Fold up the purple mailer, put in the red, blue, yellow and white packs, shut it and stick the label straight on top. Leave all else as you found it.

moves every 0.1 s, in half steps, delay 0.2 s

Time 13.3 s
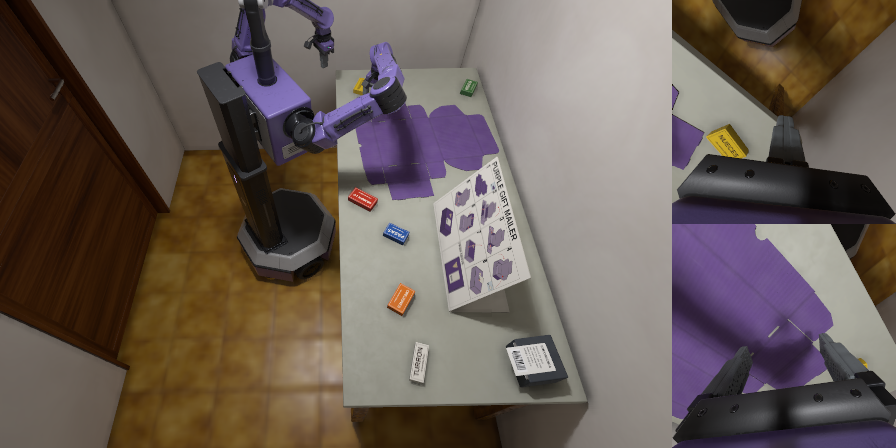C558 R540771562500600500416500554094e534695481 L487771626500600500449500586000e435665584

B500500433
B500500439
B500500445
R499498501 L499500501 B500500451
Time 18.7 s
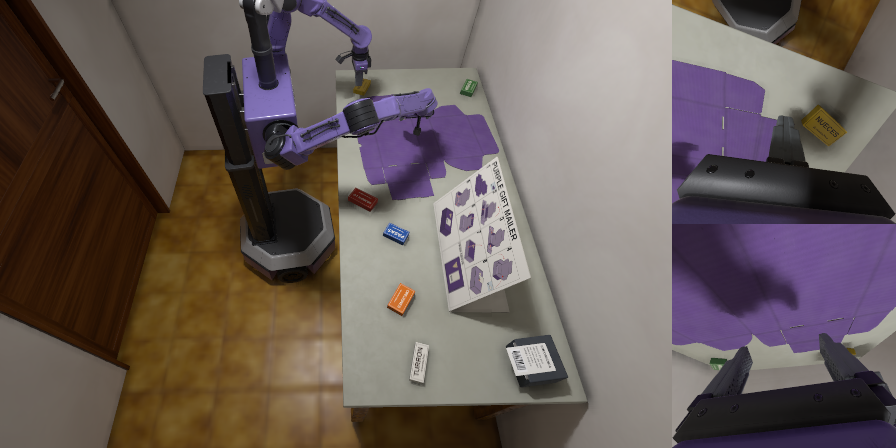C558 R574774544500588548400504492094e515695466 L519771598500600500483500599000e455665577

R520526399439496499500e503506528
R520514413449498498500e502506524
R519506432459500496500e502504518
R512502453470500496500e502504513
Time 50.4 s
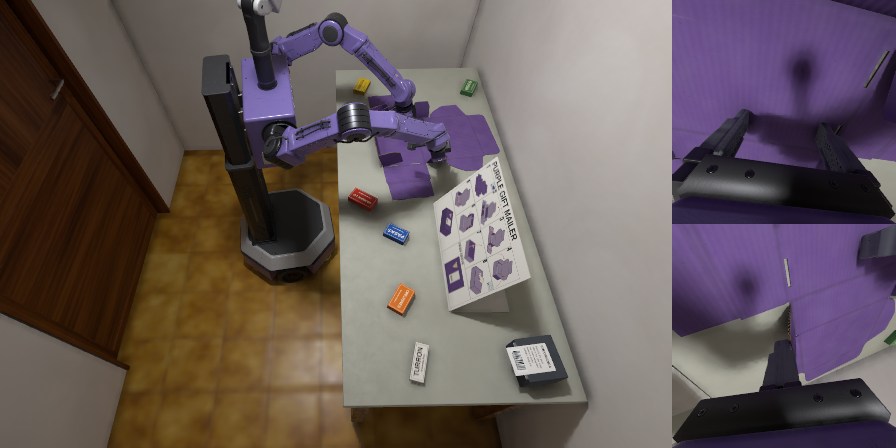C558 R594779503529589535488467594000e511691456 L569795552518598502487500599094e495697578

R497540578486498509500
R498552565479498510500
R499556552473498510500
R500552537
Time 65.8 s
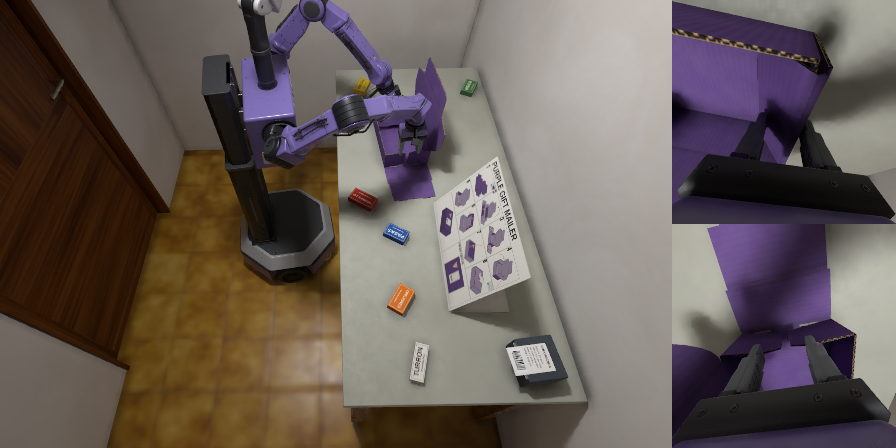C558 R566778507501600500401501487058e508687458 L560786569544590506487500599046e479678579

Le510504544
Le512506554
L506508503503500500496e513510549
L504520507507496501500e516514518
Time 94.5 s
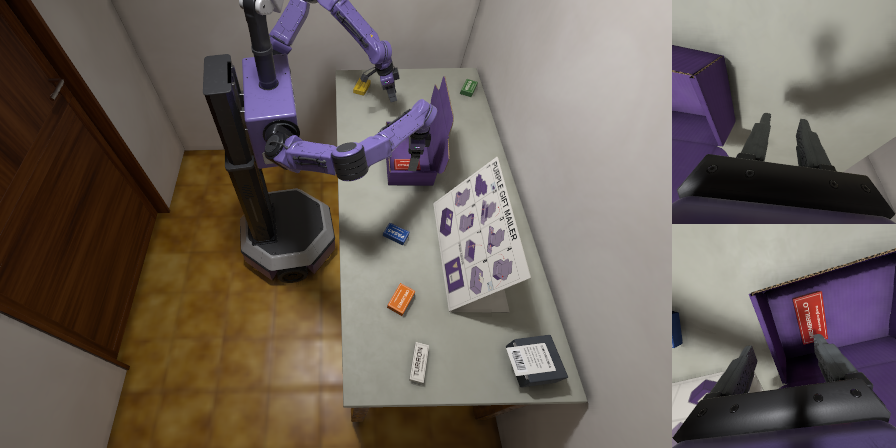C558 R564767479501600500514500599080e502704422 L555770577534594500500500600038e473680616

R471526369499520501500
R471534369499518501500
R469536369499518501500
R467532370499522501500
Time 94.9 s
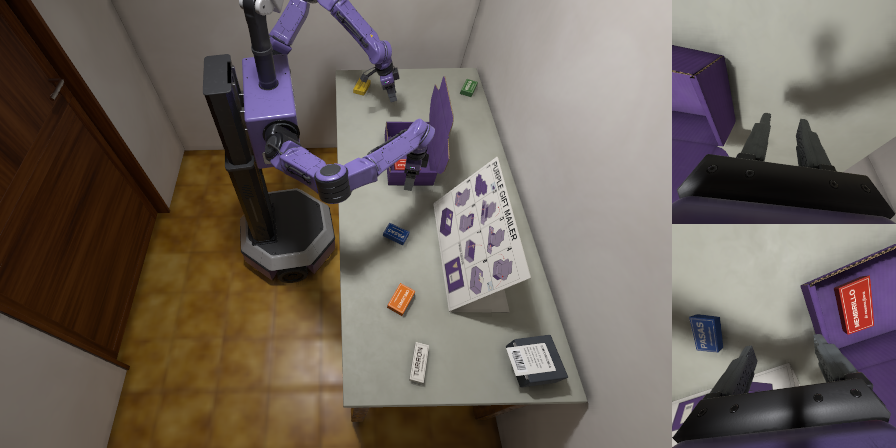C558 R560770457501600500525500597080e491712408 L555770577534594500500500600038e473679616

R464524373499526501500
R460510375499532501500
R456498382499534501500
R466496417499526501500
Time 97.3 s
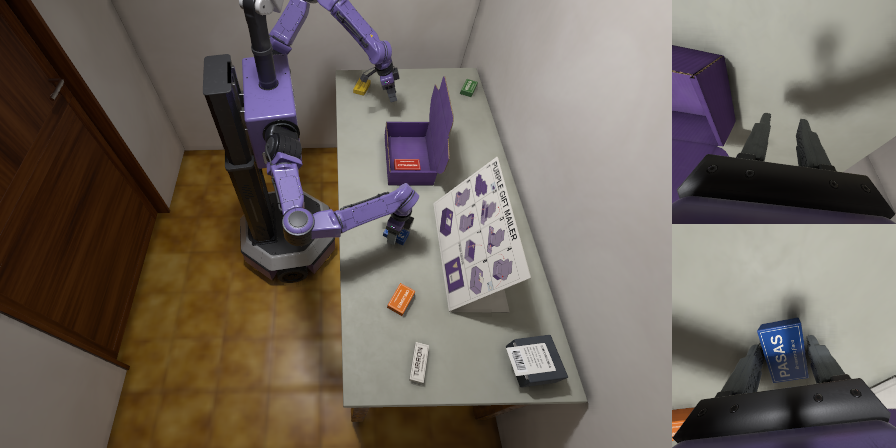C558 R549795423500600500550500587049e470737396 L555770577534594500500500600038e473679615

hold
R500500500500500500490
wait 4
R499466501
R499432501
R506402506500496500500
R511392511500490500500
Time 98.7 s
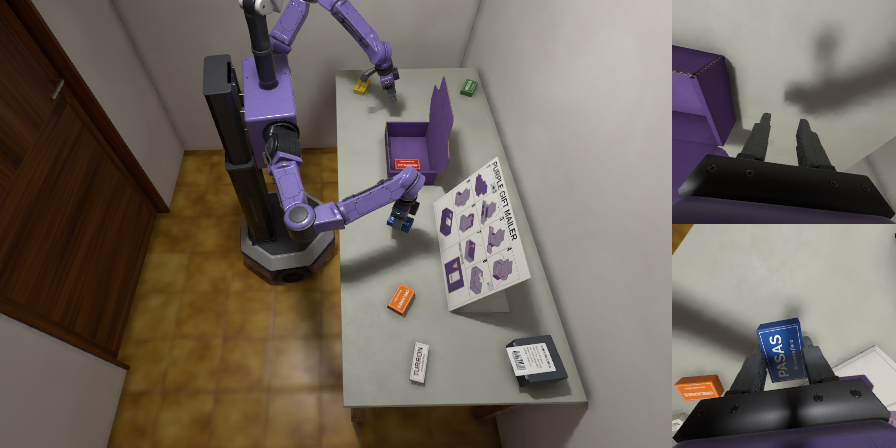C558 R553771427500600500540500592049e474729397 L555770577534594500500500600038e473679615

R542466586500464500500e558430537
R538482601500468500500e561440543
R533496616501474499500e563450547
R527502624501480499500e563452553
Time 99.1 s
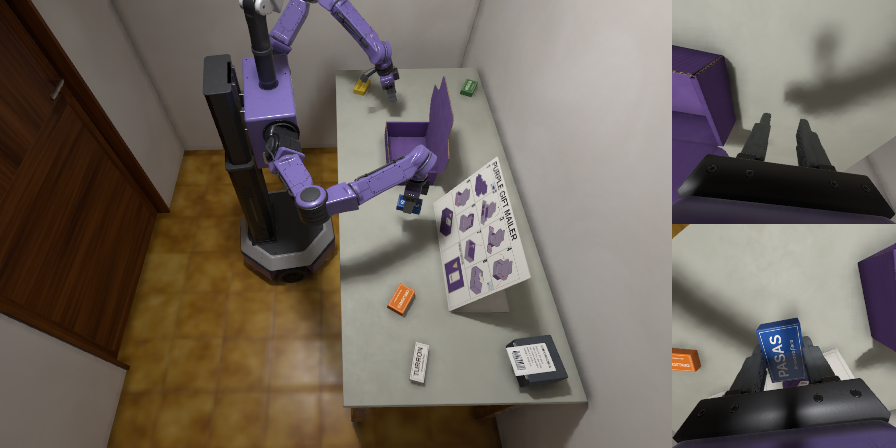C558 R559765440499600499522501597049e484716403 L555770577534594500500500600038e473679615

R523506631501484499500e563456559
R517508634501486499500e560458564
R516508636501488499500e562464571
R516510636501490499500e562470577
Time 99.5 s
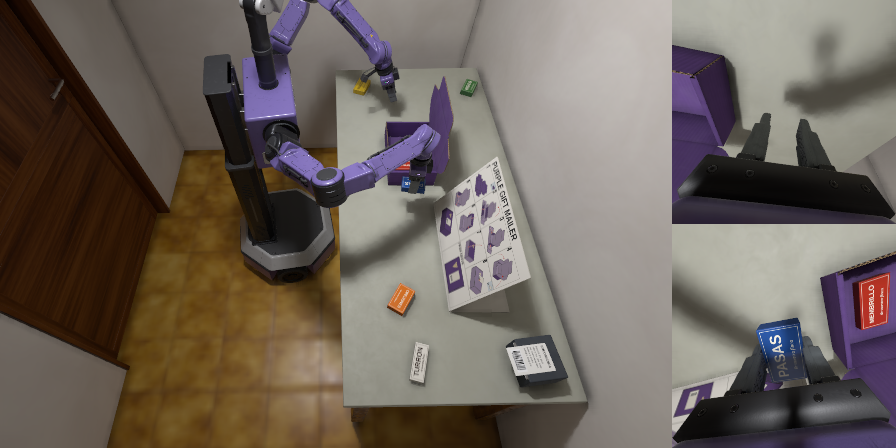C558 R564766461500600499511501599049e495707413 L555770577534594500500500600038e473679615

R516508636501490499500e562476583
R516510636501490499500e559480588
R517508637501490499500e556486594
R517508628501490499500e551492594
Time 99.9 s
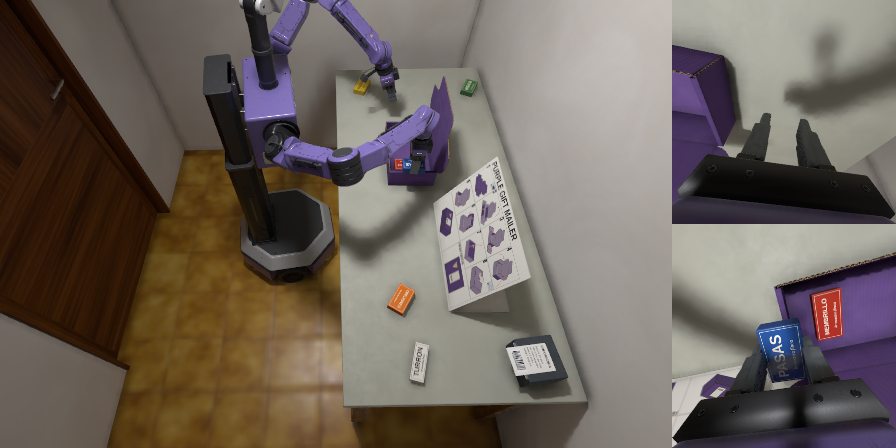C558 R567767487500600499504501600049e506702428 L555770577534594500500500600038e473679615

R511506592
hold
hold
R500500500
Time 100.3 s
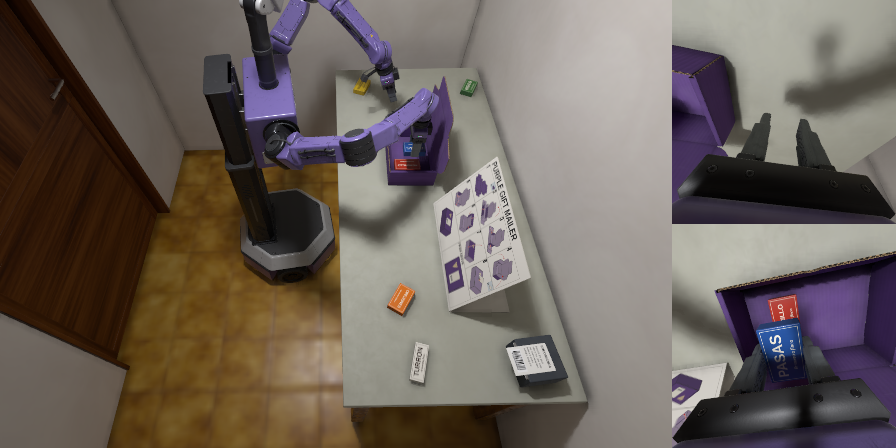C558 R569768502500600499500501600049e513701440 L555770577534594500500500600038e473679615

hold
hold
hold
R500536500
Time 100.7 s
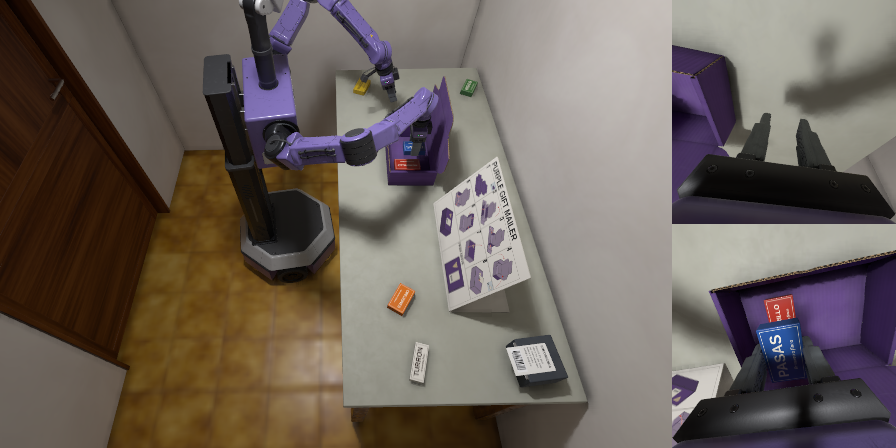C558 R569769502500600500501500600049e513701440 L555770577534594500500500600038e473679615

R500570500
R500592500e517538500
R500586500
R500568500
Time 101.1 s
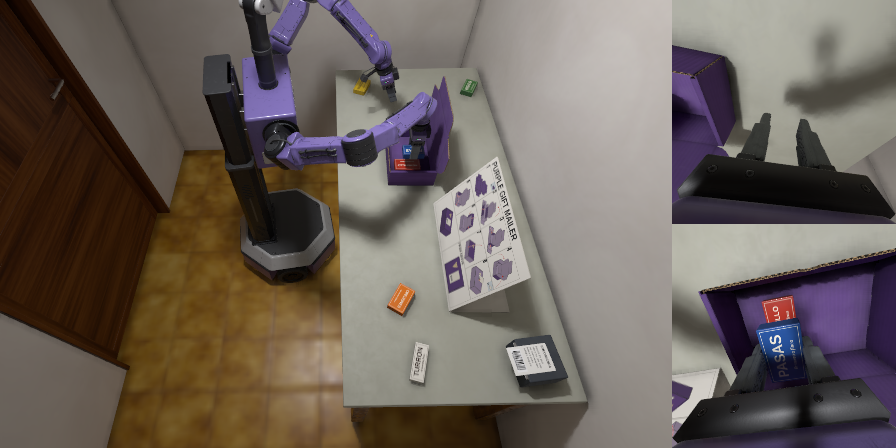C558 R569778502500600499501501600049e515704441 L555770577534594500500500600038e473679615

R500548500
R499528501
R500514500500500500517
R500504500
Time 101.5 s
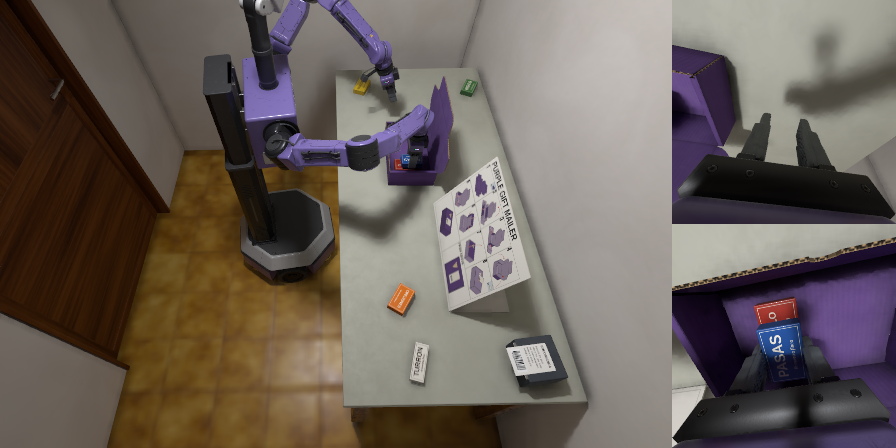C558 R569788502500600500501500600049e517708441 L555770577534594500500500600038e473679616

hold
hold
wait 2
R499462499 L488500521500484500540
R499424496e484472490 L474502541500470500540
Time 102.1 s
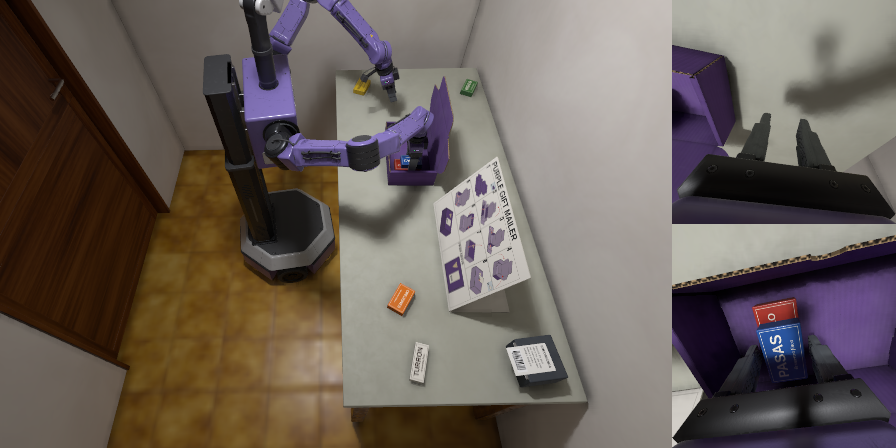C558 R569788502500600500501500600066e517709441 L555770577534594500500500600038e473679616

R494404480e476466476 L463502556500458500533
R488408463e470470465 L460500561500456500500
R488424444 L460502561500454500500
R488436429 L461502560500454500500
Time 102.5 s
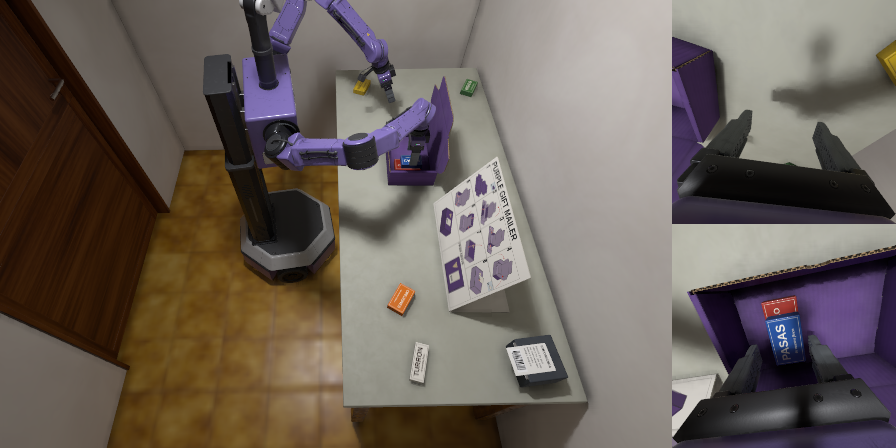C558 R568773498501600500501500600066e513704438 L549771586533594508477500597085e468675614

R489448414 L461504560501454501500e470478485
R490456404 L461502560501454501500e473480485
R499462395 L461502560501454501500e476482485
R510468398 L460502559500454500500e476482482
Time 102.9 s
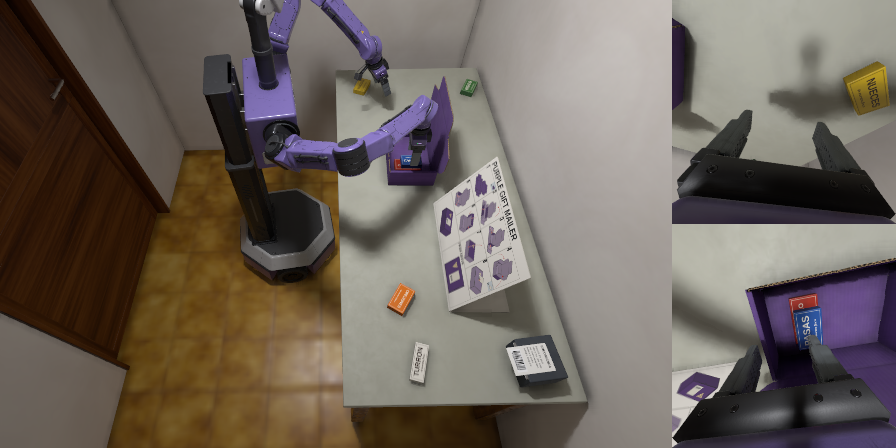C558 R566765486501600500501500600066e506701428 L543771596530594515454500589085e462671612

R510478426 L460504559500454500500e476484482
L460504559500454500500e479486482
L458504560501456501500e483488483
L460502561501456501500
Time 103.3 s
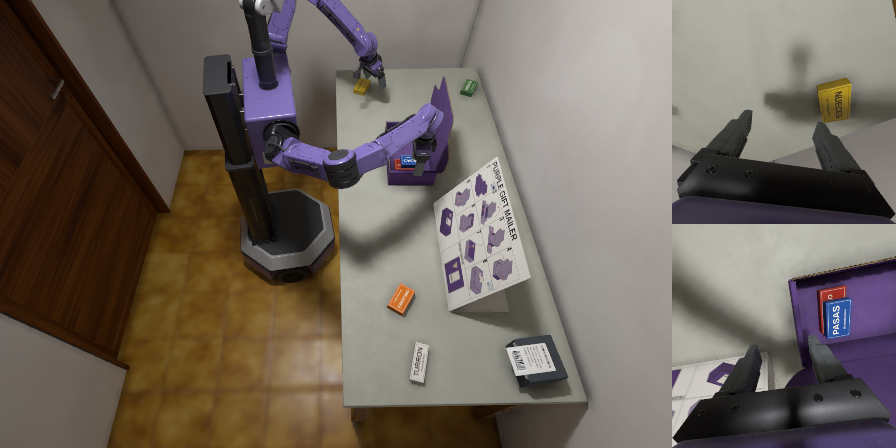C558 R567760472500600500501500600066e501703421 L537772605525594523432501573085e458669609

R501500499500500500500 L458504560501454501500
L458502560500454500500
L458502560500454500500
L460502556500458500500e490496493
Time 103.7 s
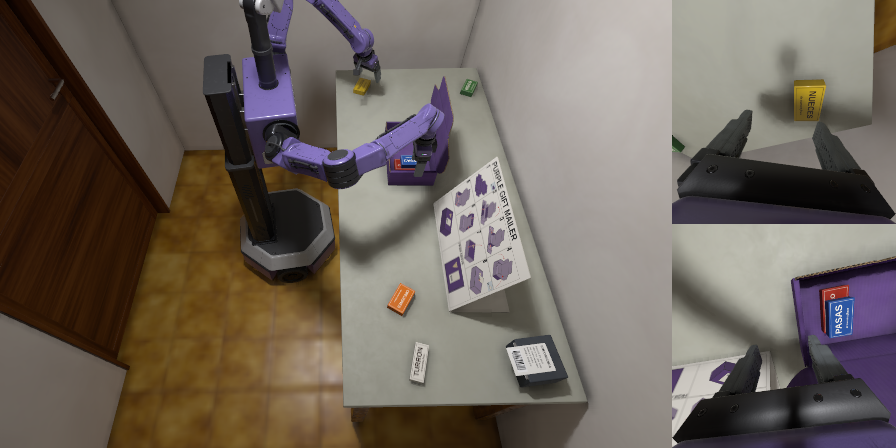C558 R567760472500600500501500600066e501703421 L529772616518594529415500552085e456667606

R499500501 L471502539501470501500e496498496
L485502521
hold
hold
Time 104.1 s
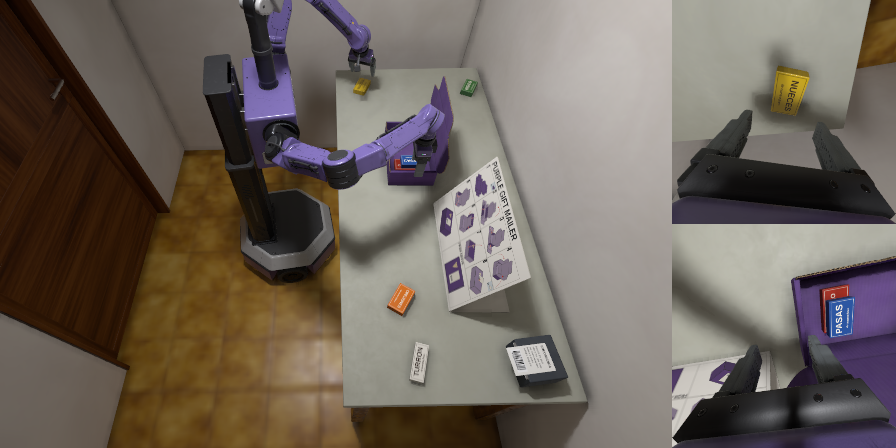C558 R567760472500600500501500600066e501703421 L524773623512594532406500534085e454666605

hold
hold
L501536504500502500500
L503572506500504500500
L503594508500504500500
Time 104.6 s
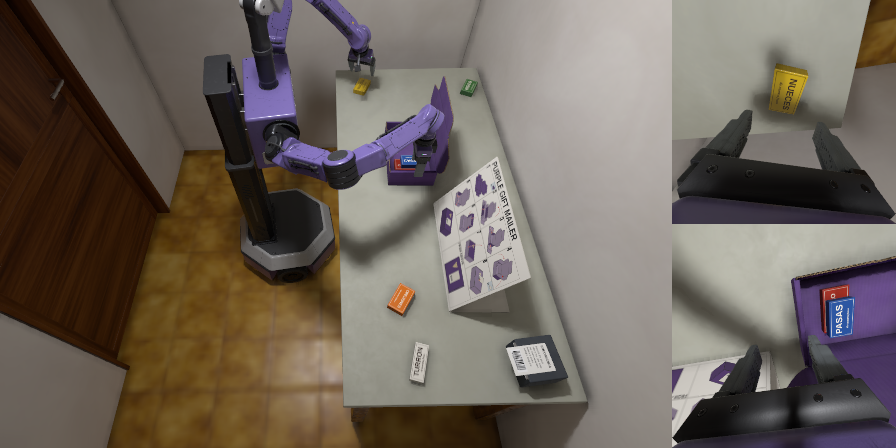C558 R567760472500600500501500600066e501703421 L524774624512594532406500534085e455666605

L503590506e566528489
L501576501
L500560500
L499538499
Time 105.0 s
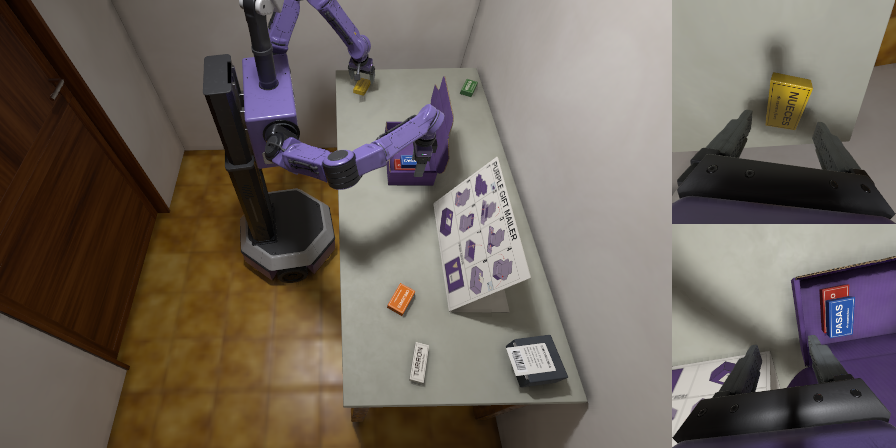C558 R568760472500600500501500600066e501703421 L525788625512594532407499536085e467671603

hold
hold
L500500500500502500462
hold
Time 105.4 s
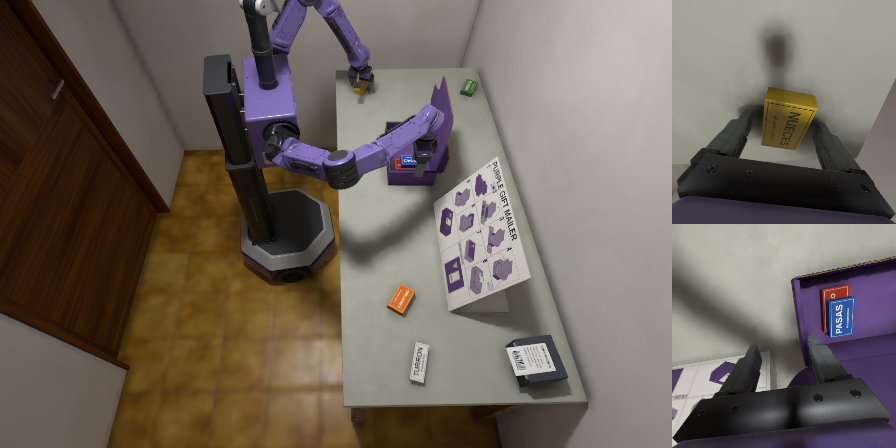C558 R567760472500600500501500600066e501703421 L525794625512594532407500536085e471673601

hold
hold
hold
L500500500500500500492
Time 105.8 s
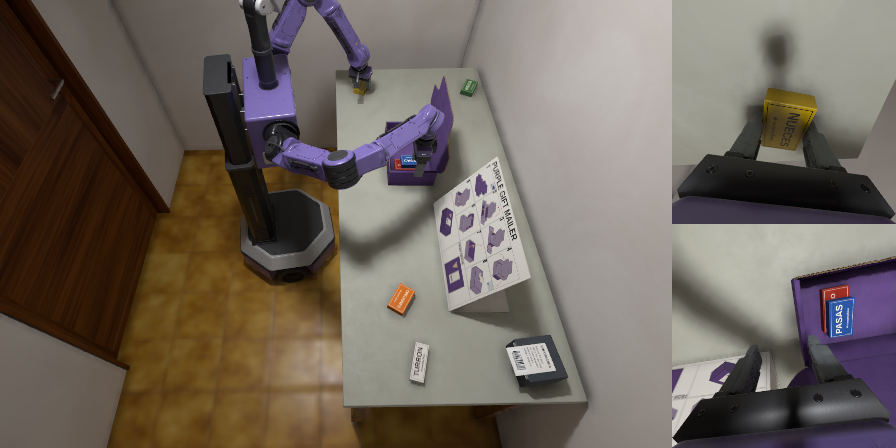C558 R567760472500600500501500600066e501703421 L525794625512594532407500537053e471673601

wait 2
L500466500
L501430499
L505404486500504500500e424466524
L510402470500510500500e428472519
L521410447500518500500e442478511
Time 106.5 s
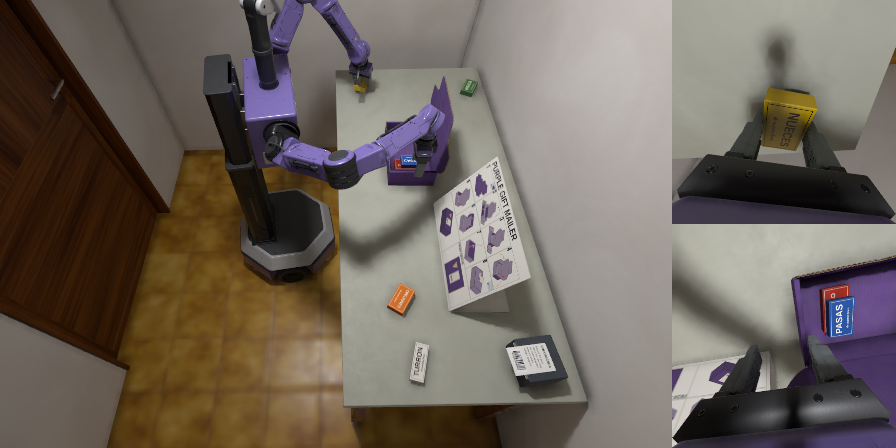C558 R567760472500600500501500600066e501703421 L525785624513594532407500537053e464669603

L532420427500526500500
L541434406500534500500
L547448389500540500500
L551460379500544500500e514502486
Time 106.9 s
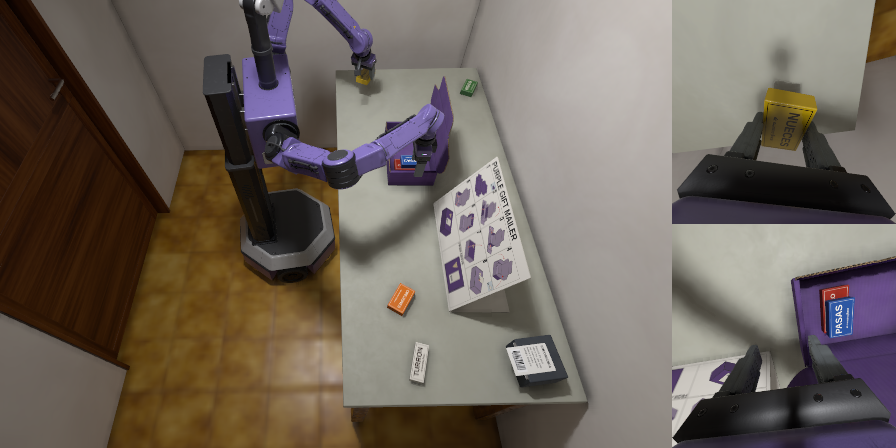C558 R567760472500600500501500600066e501703421 L530771613517594530413500549053e456666604

L555470375499544501500e527508487
L559480373499546501500e539512485
L561488372497546500500e548516480
L562496371499546499500e555520475
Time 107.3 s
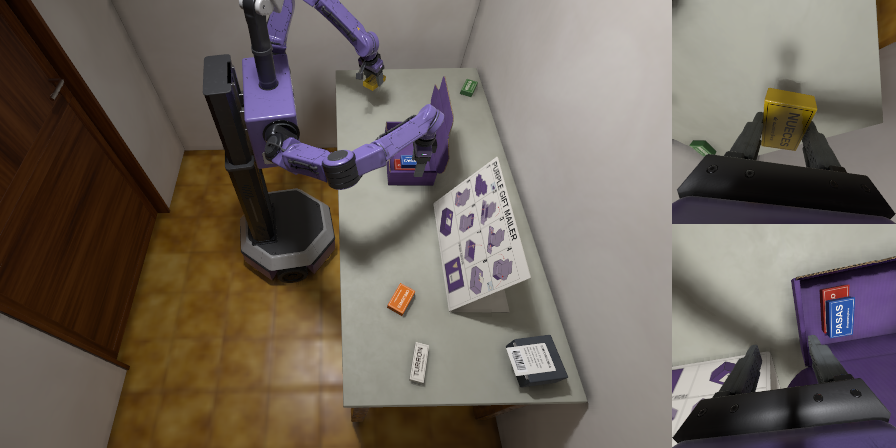C558 R567760472500600500501500600066e501703421 L539765592523594525429499570053e459667601

L562502371499546499500e560526472
L562506371499546499500e565532468
L562508371499546499500e566536464
L562508371499546499500e566542461
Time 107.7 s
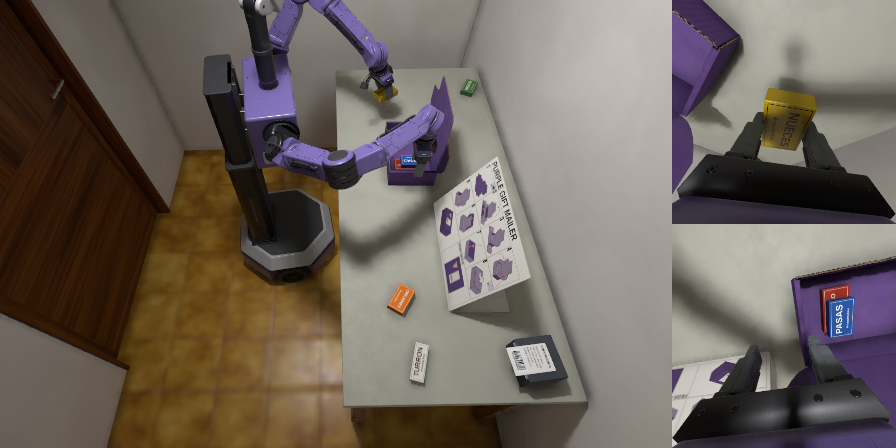C558 R567760472500600500501500600066e501703421 L551765567530594517453499588053e469671596

L561510369499546499500e565546457
L559510368499544499500e564552454
L558512366499544499500
L556512368499544499500
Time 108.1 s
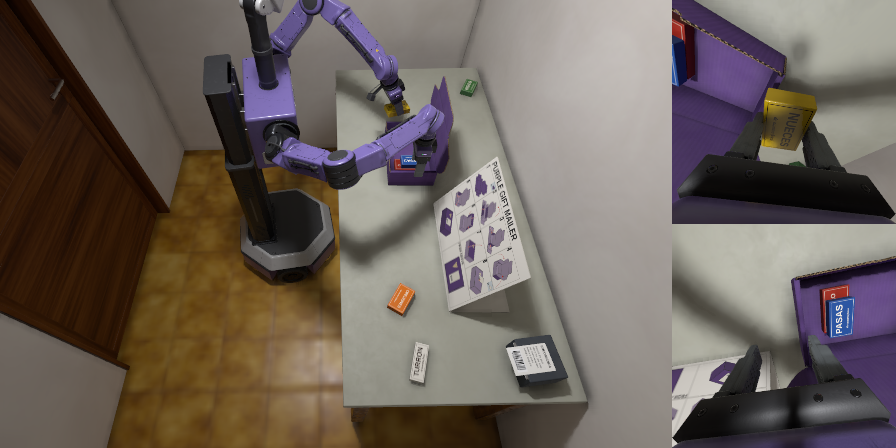C558 R567760472500600500501500600066e501703421 L560766548532594509475499597053e481679588

L554512376499542499500
L538508412499528499500
L521504453
hold
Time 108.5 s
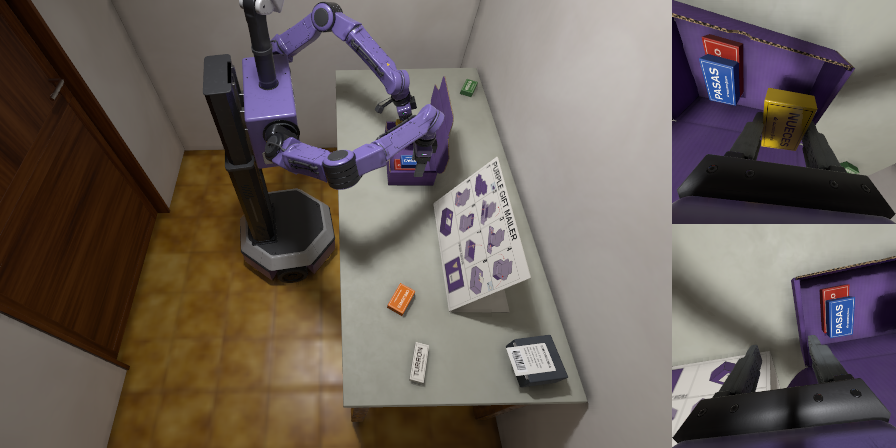C558 R568760472500600500501500600066e501703421 L569768527533594501498499600053e490689579

L500500500499502499500
L499500501
hold
L500518500
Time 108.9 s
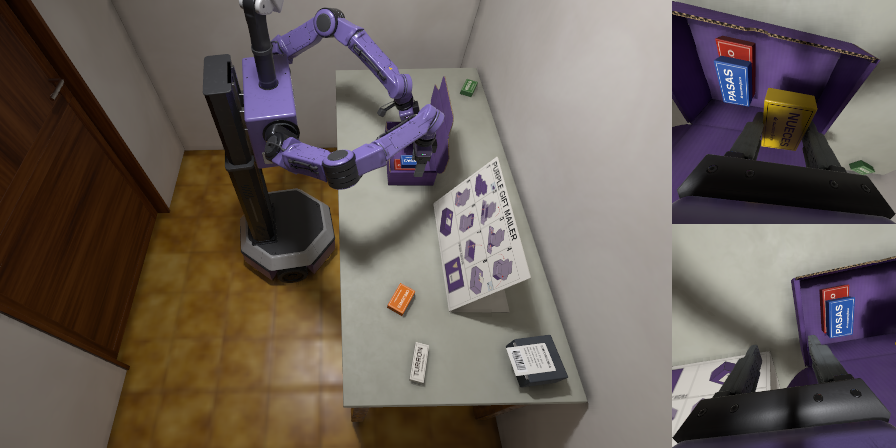C558 R567760472500600500501500600066e501703421 L569768525534594500500500600053e490690578

L499550501e513518498
L497580500e517528494
L497592500e520534491
L499588499
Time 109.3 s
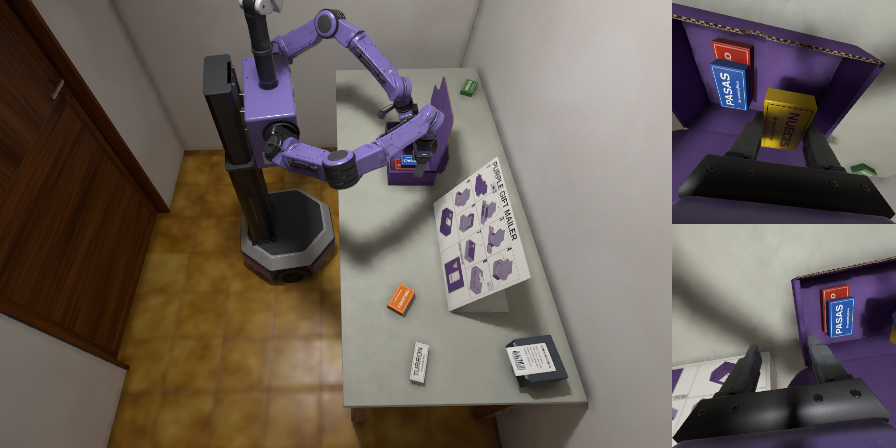C558 R567760472500600500501500600066e501703421 L569777525534594500500500600053e492693577

L499578501
L499564501
L499550501
L499534499
